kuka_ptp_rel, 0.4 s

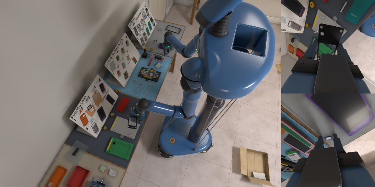R joints 43 17 66 0 -83 -11, 409 -527 21, 0 0 -100, -54 -84 0, 35. L joints 20 -12 129 0 -96 -90, 401 332 197, 34 12 -93, -88 -32 -36, 67. Torso joints 791. Base. Camera 75 854 1518, 23 -47 -85, -93 -37 -4

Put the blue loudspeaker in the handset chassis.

R: PTP_REL {A1 -0.01, A2 0.31, A3 -1.77, A4 -0.01, A5 1.46, A6 -0.24}
L: GRIP(58.2)
